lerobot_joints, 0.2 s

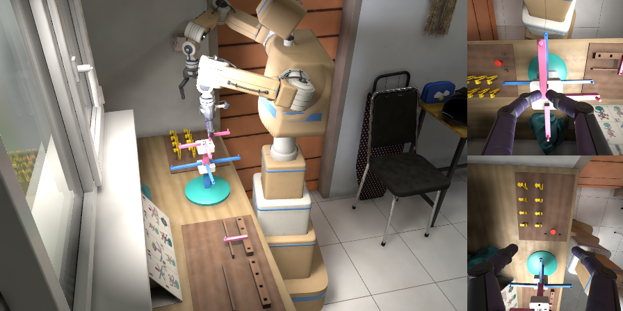R joints 116 28 -116 100 -73 20 -32, 407 -239 349, 0 0 -100, -98 -20 0, 90, tips 0 -53 146, 0 53 147. L joints 107 1 -106 100 -69 15 112, 332 52 311, -3 -4 -100, -23 97 -3, 5, tips 0 9 145, 0 -13 146. Torso joints 598. Base. Camera 292 1483 1177, -3 -82 -57, -100 4 -1
{"right_j1.pos": 115.9, "right_j2.pos": 27.7, "right_j3.pos": -115.6, "right_j4.pos": 99.7, "right_j5.pos": -73.0, "right_j6.pos": 19.6, "right_j7.pos": -31.6, "right_grip.pos": 71, "right_thumb_x.pos": 0.0, "right_thumb_y.pos": -53.5, "right_thumb_z.pos": 145.9, "right_index_x.pos": 0.0, "right_index_y.pos": 52.9, "right_index_z.pos": 146.6, "left_j1.pos": 107.2, "left_j2.pos": 1.4, "left_j3.pos": -105.9, "left_j4.pos": 99.9, "left_j5.pos": -69.3, "left_j6.pos": 14.9, "left_j7.pos": 112.3, "left_grip.pos": 4, "left_thumb_x.pos": 0.0, "left_thumb_y.pos": 8.7, "left_thumb_z.pos": 144.8, "left_index_x.pos": 0.0, "left_index_y.pos": -12.6, "left_index_z.pos": 146.0, "t1.pos": 598.2, "forward.pos": 0.0, "left.pos": 0.0, "turn_left.pos": 0.0}

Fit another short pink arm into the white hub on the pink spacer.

{"right_j1.pos": 115.9, "right_j2.pos": 27.7, "right_j3.pos": -115.6, "right_j4.pos": 99.7, "right_j5.pos": -73.0, "right_j6.pos": 19.6, "right_j7.pos": -31.5, "right_grip.pos": 71, "right_thumb_x.pos": 0.0, "right_thumb_y.pos": -54.2, "right_thumb_z.pos": 145.9, "right_index_x.pos": 0.0, "right_index_y.pos": 52.6, "right_index_z.pos": 146.6, "left_j1.pos": 107.1, "left_j2.pos": 1.4, "left_j3.pos": -106.0, "left_j4.pos": 100.0, "left_j5.pos": -69.3, "left_j6.pos": 14.8, "left_j7.pos": 112.3, "left_grip.pos": 0, "left_thumb_x.pos": 0.0, "left_thumb_y.pos": -20.5, "left_thumb_z.pos": 126.4, "left_index_x.pos": 0.0, "left_index_y.pos": 31.4, "left_index_z.pos": 113.5, "t1.pos": 598.2, "forward.pos": 0.0, "left.pos": 0.1, "turn_left.pos": 0.0}
